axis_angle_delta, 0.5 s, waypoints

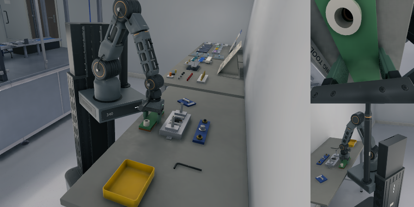R 337 104 14, 1 0 -100, -84 -54 -1, 58. Base. Camera 1076 -477 520, -71 57 -41, 60 79 6

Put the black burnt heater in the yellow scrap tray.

position: 0.0 0.0 0.0; gripper: 7.2
base: 0.0 0.0 0.0
